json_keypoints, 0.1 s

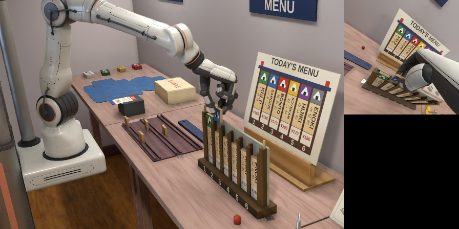R 539 -333 252, 3 3 -100, 100 -4 2, 5, tips 21 53 176, 33 78 178, 9 80 178, -15 61 79, -31 60 73. Base. Camera -73 -1465 732, 34 87 -36, 92 -39 -8
{"arm": {"points": [536.3, -335.8, 372.3, 527.0, -332.3, 252.0, 551.7, -333.3, 252.6], "thumb": [20.9, 52.9, 176.3], "index": [33.4, 78.2, 178.3], "middle": [8.5, 79.8, 177.7], "ring": [-14.7, 61.2, 79.3], "little": [-31.4, 60.0, 72.5]}, "base": [0.0, 0.0, 0.000]}

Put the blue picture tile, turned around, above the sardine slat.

{"arm": {"points": [536.5, -335.9, 363.2, 529.6, -332.5, 243.0, 549.6, -333.4, 243.5], "thumb": [23.2, 67.7, 171.7], "index": [31.8, 70.1, 175.3], "middle": [8.1, 73.4, 174.7], "ring": [-15.0, 61.7, 78.9], "little": [-30.7, 59.9, 72.5]}, "base": [-0.2, -0.1, 0.000]}
